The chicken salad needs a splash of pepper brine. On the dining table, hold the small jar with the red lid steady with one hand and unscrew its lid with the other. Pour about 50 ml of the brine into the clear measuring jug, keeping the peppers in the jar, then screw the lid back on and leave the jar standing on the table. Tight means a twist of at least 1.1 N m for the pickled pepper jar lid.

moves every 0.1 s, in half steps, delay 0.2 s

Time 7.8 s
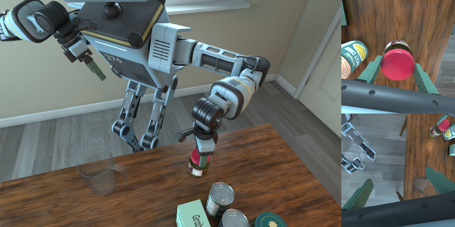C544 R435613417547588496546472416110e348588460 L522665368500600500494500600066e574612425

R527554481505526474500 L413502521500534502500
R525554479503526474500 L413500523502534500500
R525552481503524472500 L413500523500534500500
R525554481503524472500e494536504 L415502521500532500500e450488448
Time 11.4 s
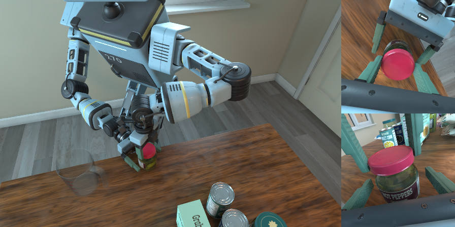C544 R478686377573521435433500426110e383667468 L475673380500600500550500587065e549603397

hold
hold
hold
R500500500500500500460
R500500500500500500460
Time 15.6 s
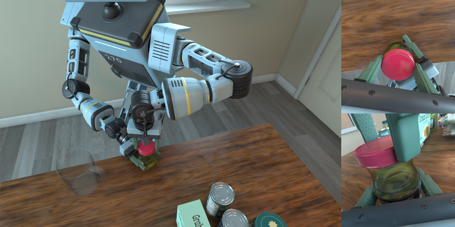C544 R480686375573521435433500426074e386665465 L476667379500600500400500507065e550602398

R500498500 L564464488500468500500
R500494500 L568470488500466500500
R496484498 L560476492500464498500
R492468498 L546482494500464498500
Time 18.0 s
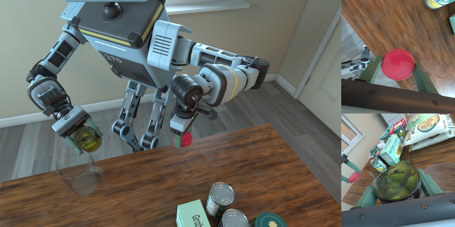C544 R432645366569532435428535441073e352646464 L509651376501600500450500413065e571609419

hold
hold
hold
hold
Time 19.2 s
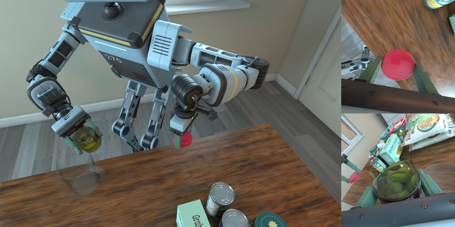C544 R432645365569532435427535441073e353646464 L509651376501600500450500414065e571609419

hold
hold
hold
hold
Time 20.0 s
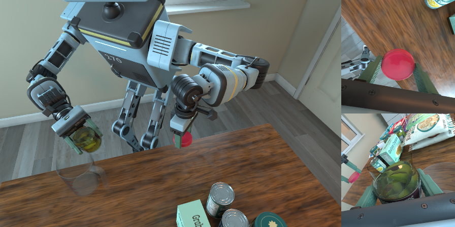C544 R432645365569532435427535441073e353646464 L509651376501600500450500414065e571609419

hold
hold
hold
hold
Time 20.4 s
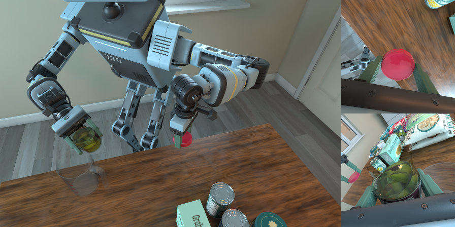C544 R432645365569532435427535441073e353646464 L509651376501600500450500414065e571609419

hold
hold
hold
hold
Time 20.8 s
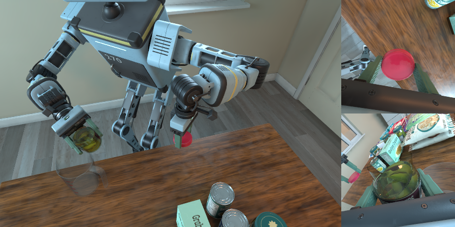C544 R432645365569532435427535441073e353646464 L509651376501600500450500414065e571609419

hold
hold
hold
hold
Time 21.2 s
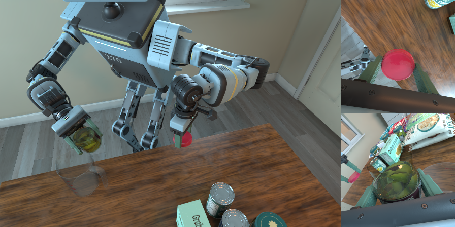C544 R432645365569532435427535441073e353646464 L509651376501600500450500414065e571609419

hold
hold
hold
hold
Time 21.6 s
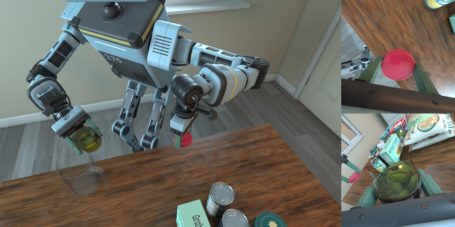C544 R432645365569532435427535441073e353646464 L509651376501600500450500414065e571609419

hold
hold
hold
hold
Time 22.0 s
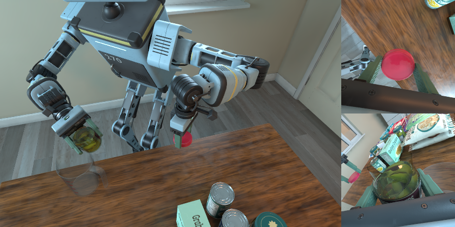C544 R432645365569532435427535441073e353646464 L509651376501600500450500414065e571609419

hold
hold
R498498502502502498500
R494498502508502494500
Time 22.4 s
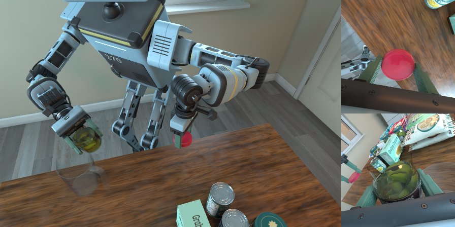C544 R432645365569532435427535441073e353646464 L509651376501600500450500414065e571609419

R492498502514500490500
R492498502520500487500
R494498502527500485500
R496498502531500483500
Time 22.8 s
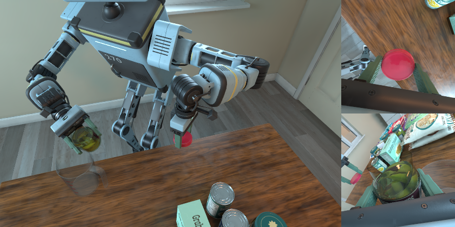C544 R431645366570533436429542444073e352646464 L509651376501600500450500414065e571609419

R498500502531500483500
R500502502531500483500
R500502502531500483500
R502502502531500483500
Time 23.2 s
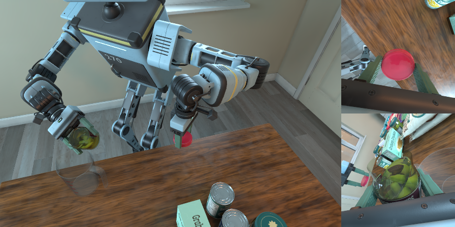C544 R430645366574537444435561455073e353645462 L509651376501600500450500414065e571609419

R502502504529500483500
R502502504527500485500
R500502502520500489500
R500500500514500492500
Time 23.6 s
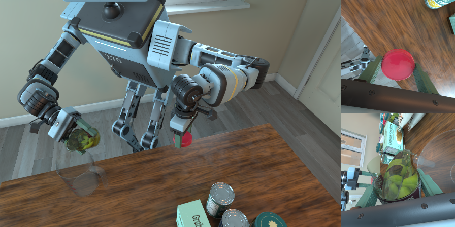C544 R430646367579539453444578472073e356644461 L509651376501600500450500414065e571609419

hold
R500498500502500498500
hold
hold
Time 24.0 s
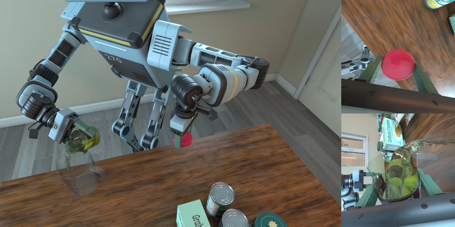C544 R430646367581540457449584481073e357643460 L509651376501600500450500414065e571609419

hold
hold
R500500502498500502500
R500498502496500502500
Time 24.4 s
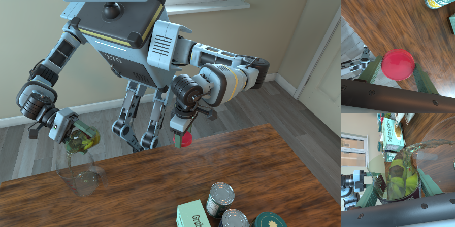C544 R430646367582539458450584481073e357643460 L509651376501600500450500414065e571609419

R498498500490502506500
R498498498484502509500
R498496498478500513500
R498494498473500515500
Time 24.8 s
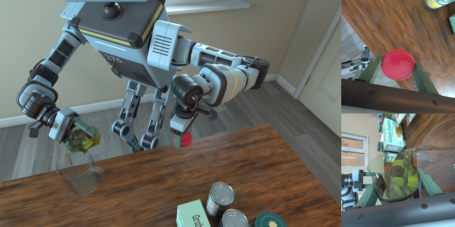C544 R430646367580539456448582478073e356644460 L509651376501600500450500414065e571609419

R498494498469500517500
R498494498469500517500
R498496500469500517500
R500496500469500517500
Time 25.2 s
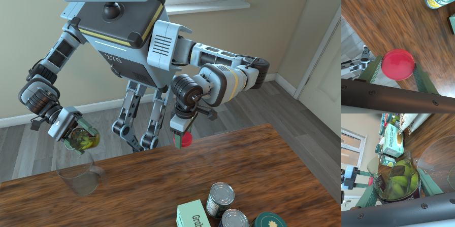C544 R430645366576539448439570463073e354644461 L509651376501600500450500414065e571609419

R502498500469500517500
R504498500469500517500
R518498503469498517500
R538498507469498517500
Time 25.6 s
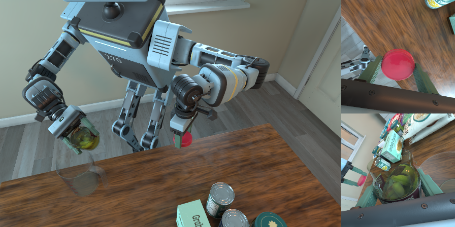C544 R430645366571535439431550448073e352645463 L509651376501600500450500414065e571609419

R566496512469496517500
R584498515469494517500
R595498517469494515500
R597504517472494513500e558526488
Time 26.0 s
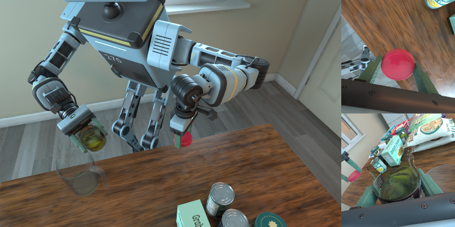C544 R438645367568529433427527438073e355648463 L509651376501600500450500414065e571609419

R589520517478494511500e556528494
R576544514484494509500e554532502
R564566512490494506500e548536510
R554584512496496502500e542536513
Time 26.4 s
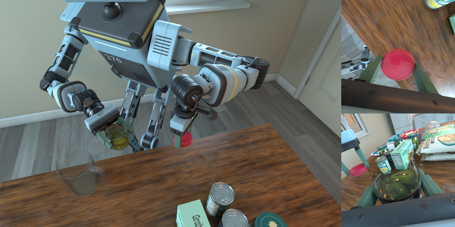C544 R459647371569522431428505431073e367654461 L509651376501600500450500414065e571609419

R550594512498496500500e540532515
R546594510500496500500
R540586509500496500500
R532576507500496500500
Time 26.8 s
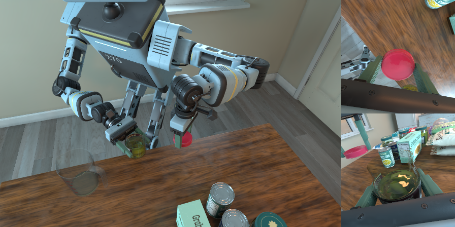C544 R472665374571520432431500428073e377661464 L509651376501600500450500414065e571609419

R522558505
R514544502
R508528502502500500500
R504516502
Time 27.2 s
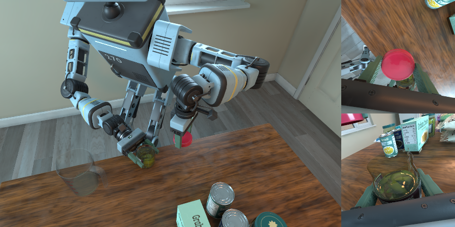C544 R479682375573520434433500426073e384665466 L509651376501600500450500414065e571609419

hold
hold
hold
R500500500 L488502502
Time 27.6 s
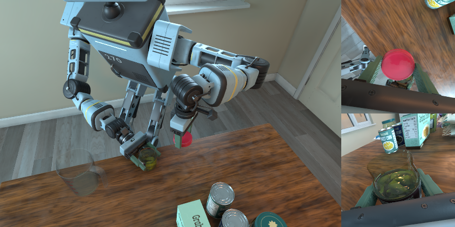C544 R480686375573520434433500426073e386665466 L509651376501600500450500414065e571609419

L474508503
L454514506
L436518510
L426520512500500502500
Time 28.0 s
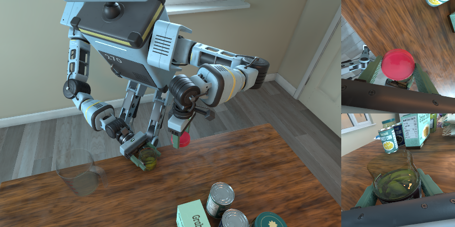C544 R480686375573520434433500426073e386665466 L506652376501600500450501413065e570608418

L420522511e456482451
L420524511e450486448
L424524511
L438528508
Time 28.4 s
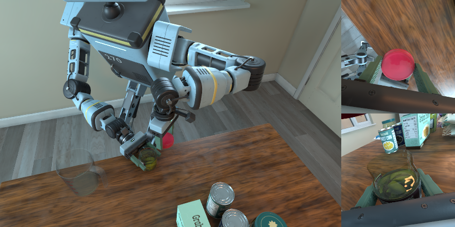C544 R480686375573520434433500426073e386666466 L490656378500600500450500414065e562603408

L456534507
L476536503498500502500
L492536502
L498528500
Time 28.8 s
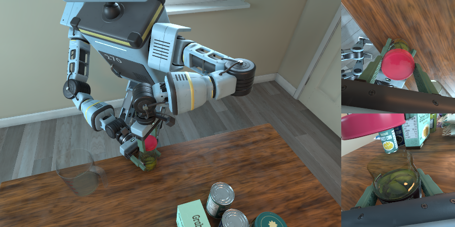C544 R480686375572520434433500426073e386666466 L476663380500600500450500414065e551601398

L500520500
hold
hold
hold
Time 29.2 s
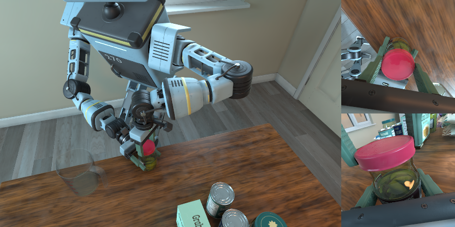C544 R480686375573520434433500426073e386666466 L475669380500600499450499414065e550602397

L502500500
L502502498
L502502498
L502504498
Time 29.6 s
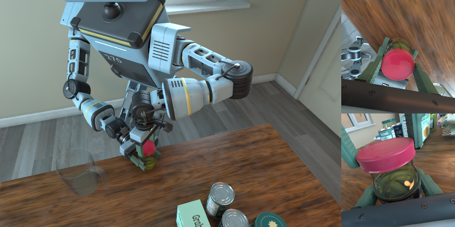C544 R480686375573521434433500426073e386666466 L475669380500600499450499414065e550602398

L502506500
L500506500
hold
hold
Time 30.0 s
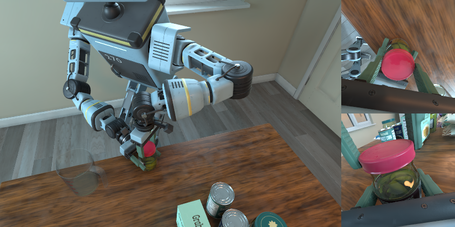C544 R480686375573521434433500426073e386665466 L476670380500600499450499414065e550602398

L500500500500508500500
L500502500500520500500
L500502500500538500500
L500500500500558500500
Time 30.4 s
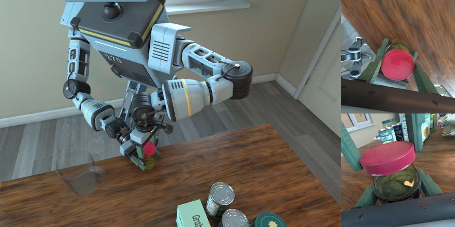C544 R480686375573521434433500426073e386665466 L476671380500600499448499415065e550602398

L498500500500570500500
L498500500500576500500
L500500500502578500500
L500502500502578500500
